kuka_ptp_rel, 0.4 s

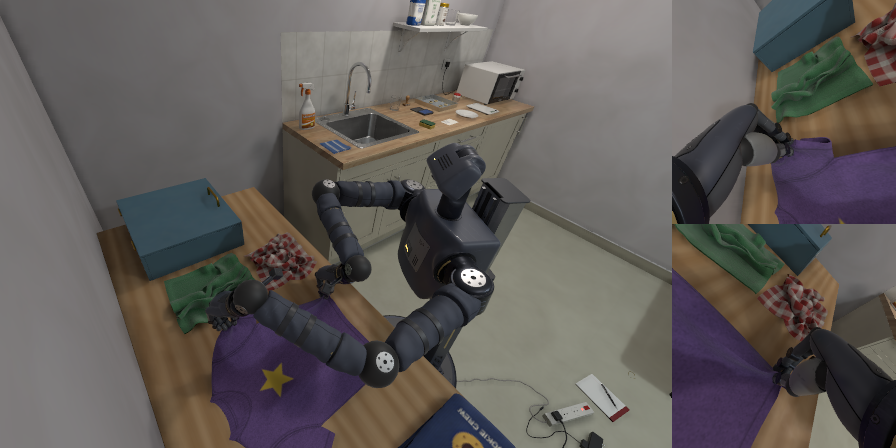R joints 99 -3 -97 101 -97 115 -23, 419 38 863, 0 0 -100, 56 -83 0, 0, tips 16 37 125, 22 51 126, 6 51 126, -13 47 122, -28 49 109. L joints 83 30 -62 65 82 -73 -13, 691 157 933, 0 0 -100, -72 70 0, 0, tips 15 -43 125, 23 -54 127, 3 -48 125, -13 -47 122, -27 -49 109. Torso joints 558. Base. Camera 571 696 1690, -19 -76 -62, -98 18 9

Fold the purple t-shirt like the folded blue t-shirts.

R: PTP_REL {A1 -0.39, A2 0.00, A3 -0.30, A4 0.16, A5 -0.34, A6 -0.18, A7 0.26}
L: PTP_REL {A1 0.03, A2 0.31, A3 -1.01, A4 0.20, A5 0.54, A6 0.84, A7 0.05}
SET_torso({t1 16.6})
